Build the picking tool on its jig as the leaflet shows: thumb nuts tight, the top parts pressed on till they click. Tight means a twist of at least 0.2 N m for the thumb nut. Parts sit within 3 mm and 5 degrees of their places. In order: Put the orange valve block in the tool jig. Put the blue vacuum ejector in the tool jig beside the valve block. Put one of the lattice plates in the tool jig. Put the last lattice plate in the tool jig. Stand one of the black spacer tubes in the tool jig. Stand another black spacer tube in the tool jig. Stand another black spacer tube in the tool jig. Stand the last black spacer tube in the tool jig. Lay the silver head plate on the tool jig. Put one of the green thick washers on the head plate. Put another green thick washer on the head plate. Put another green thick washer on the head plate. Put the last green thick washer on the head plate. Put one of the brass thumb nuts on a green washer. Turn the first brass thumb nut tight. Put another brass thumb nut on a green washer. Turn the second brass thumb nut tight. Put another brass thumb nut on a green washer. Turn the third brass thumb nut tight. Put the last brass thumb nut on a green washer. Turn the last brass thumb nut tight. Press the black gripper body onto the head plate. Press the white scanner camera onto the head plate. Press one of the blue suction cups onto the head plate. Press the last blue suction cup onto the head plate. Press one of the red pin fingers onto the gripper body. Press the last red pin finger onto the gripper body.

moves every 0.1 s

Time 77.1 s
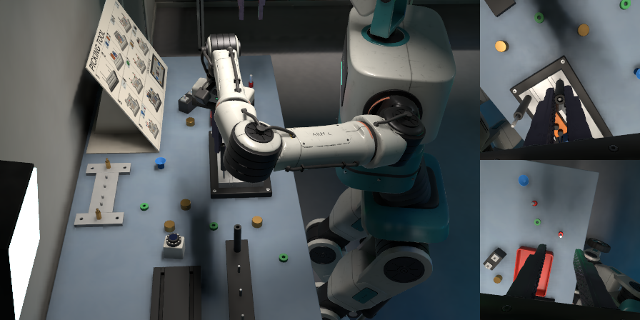C541 R513693624500600500600500507042e575655656 L497718505500600500406500533014e511657432

L500520500
L500509500
hold
L500501500
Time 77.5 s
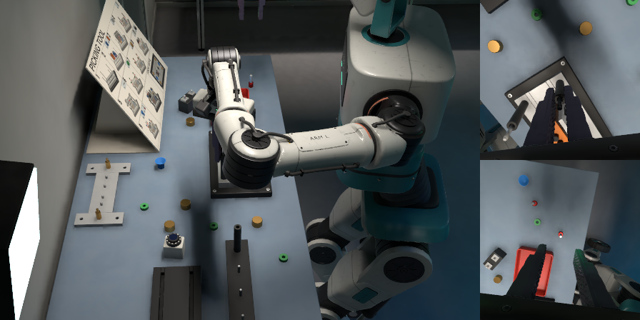C541 R513693624500600500600500507042e575655656 L497725505500600500406500533014e510660431

hold
L500501500500500500516
hold
hold
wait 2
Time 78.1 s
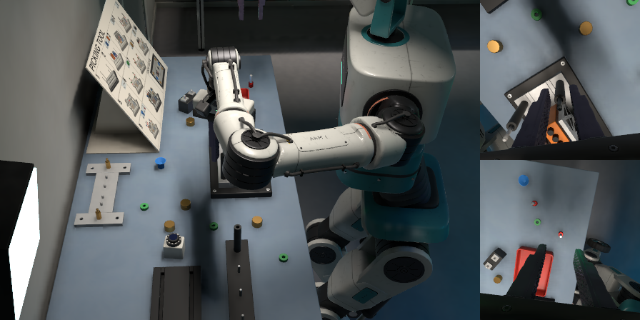C541 R513693624500600500600500507042e575655656 L497726505500600500406500533030e510660431

hold
L500497500
L500484500
L500470498500500500508
L502463491e507481495
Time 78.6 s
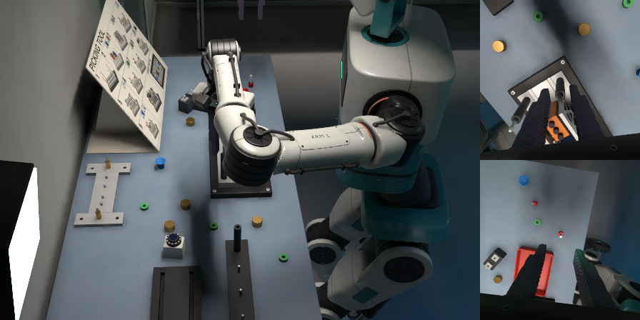C541 R513693624500600500600500507042e575655656 L497719505500600500406500533030e511657431

L503465481
L505478468
L507493457
L507503452
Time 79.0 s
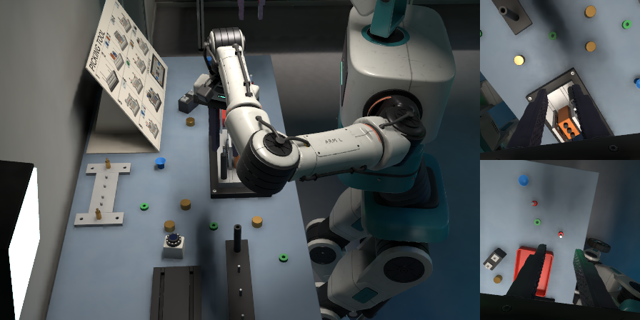C541 R513693624500600500600500507042e575655656 L499709492500600501406499533038e518654420

L508508452
L508511453e532512464
L507513454e534512467
L507515454e536514470
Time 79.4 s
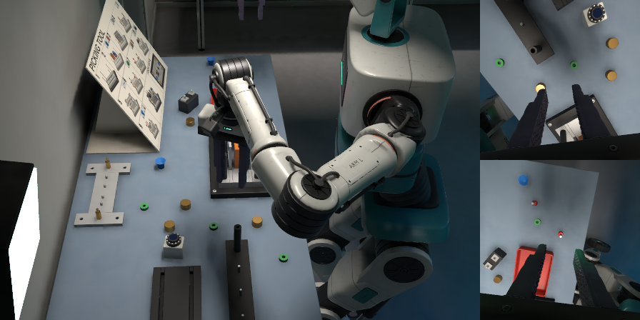C541 R513693624500600500600500507042e575655656 L502713471500600501406499533038e533660403

L507517456
L505517465
L504515476
L502509488
